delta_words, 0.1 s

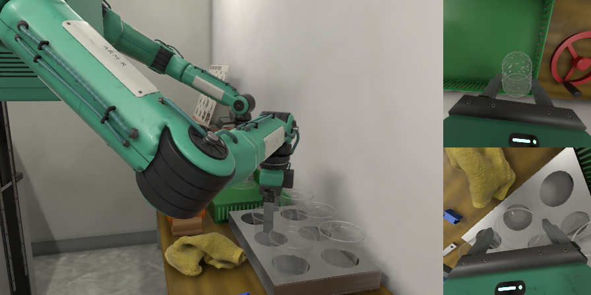R 117 347 760, 0 100 1, 26 -1 97, 105. L 79 354 1255, 1 100 0, -15 0 99, 62. Base. Camera 452, 0 23 97, 100 0 0

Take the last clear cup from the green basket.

R up 6 L right 0 tipaway 0 close 2 B500500500
